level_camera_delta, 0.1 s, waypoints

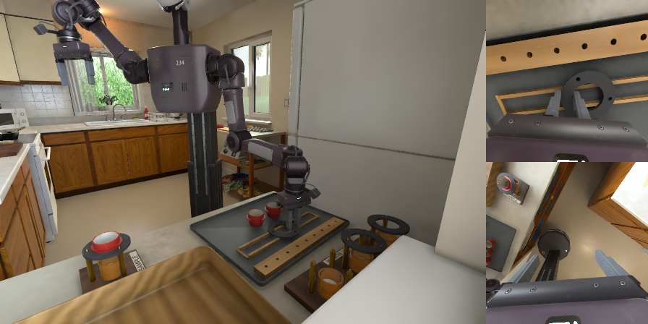R -579 -62 875, 0 100 0, -96 0 27, 110. L 170 426 742, 0 100 0, -89 0 -46, 23. Base. Camera 452, 0 26 97, 100 1 0

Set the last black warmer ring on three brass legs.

R500500500500500500500 L501490500500499501490 B500500500
